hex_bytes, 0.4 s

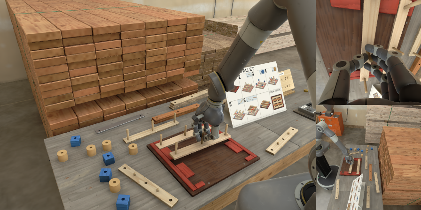R 201 602 816, -10 98 15, -53 -18 83, 3, tips 0 -11 175, 30 -1 174, 0 15 179, -30 -2 174. Base. Camera 701, 0 48 88, 100 0 0

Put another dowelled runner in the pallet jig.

8047F981C800800800FFF800800800800800800800800800800800800800800800
